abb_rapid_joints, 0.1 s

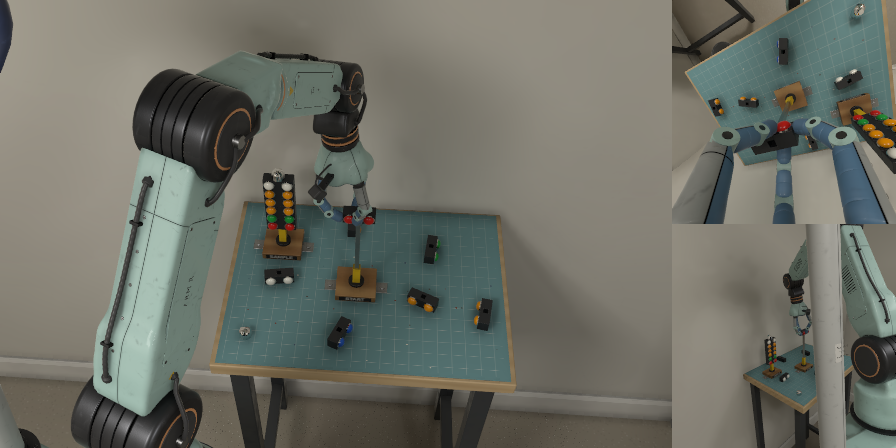R joints 3 19 97 -10 59 -56, 473 -67 213, -5 -15 -99, 53 84 -16, 22, tips 0 -17 147, 17 10 146, -17 10 146. Torso joints 280. Base. Camera -310 -398 1149, 60 27 -75, 42 -91 0
MoveAbsJ [3.4,19.1,96.9,-9.9,59.2,-56.1], vmax, fine, tool0;
g_MoveTo 21.8;
Set_thumb [0.0,-17.2,146.6];
Set_index [17.0,9.9,146.3];
Set_middle [-17.1,10.0,146.1];
Set_torso [279.7];
Set_base [0.0,0.0,0.0];

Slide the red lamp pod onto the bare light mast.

MoveAbsJ [2.9,20.2,98.3,-11.1,56.6,-54.5], vmax, fine, tool0;
g_MoveTo 7.2;
Set_thumb [0.0,-9.4,143.3];
Set_index [7.5,4.0,141.9];
Set_middle [-7.4,4.1,141.8];
Set_base [0.0,0.1,0.0];
